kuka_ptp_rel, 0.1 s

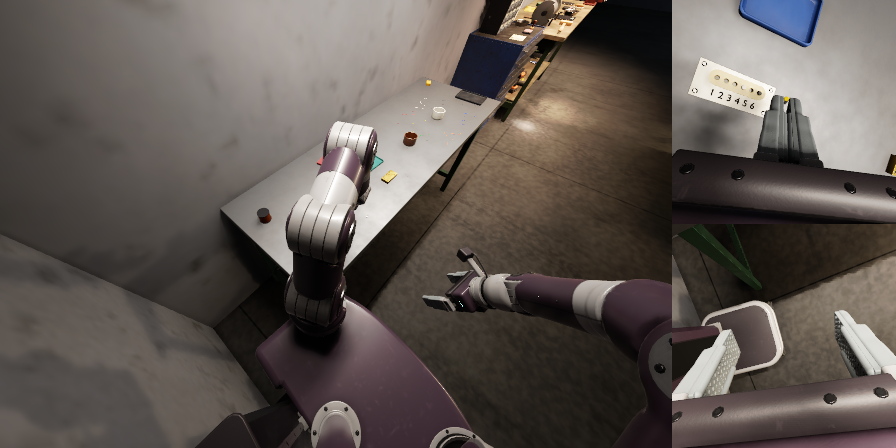R joints -21 5 30 117 57 27 66, 340 13 169, 4 43 -90, 99 -10 0, 94. L joints 29 20 45 93 -98 23 -5, 393 472 79, 15 52 -84, 91 26 32, 4. Torso joints 751. Camera -10 54 767, 39 43 -82, 74 -68 0

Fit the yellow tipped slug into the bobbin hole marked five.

R: PTP_REL {A1 0.00, A2 -0.08, A3 0.04, A4 0.05, A5 0.06, A6 -0.02, A7 -0.06}
L: PTP_REL {A1 -2.03, A2 2.91, A3 -1.23, A4 0.05, A5 2.07, A6 3.72, A7 -3.87}
L: GRIP(5.2)
